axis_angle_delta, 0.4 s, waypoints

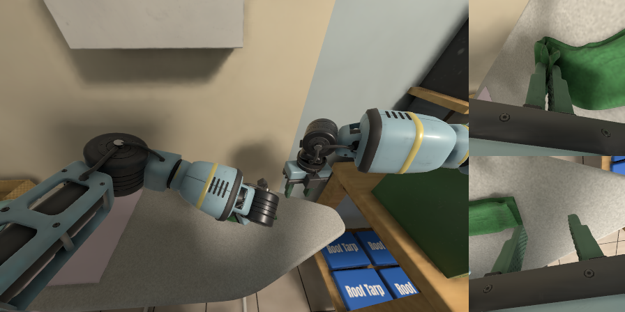R 470 -187 982, -1 0 -100, 11 -99 0, 52. L 477 42 920, 55 46 -70, -54 -45 -72, 5. Base. Head 2 40. Camera 161 2 1391, 76 2 -65, 3 -100 0

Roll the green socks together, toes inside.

right position: 0.1 0.1 0.0; rotation: 0.73 -0.47 -0.50 0.6
left position: -0.4 -0.3 -0.4; rotation: 0.64 -0.77 0.09 5.7; gripper: 2.2
base: 0.0 -0.1 0.0
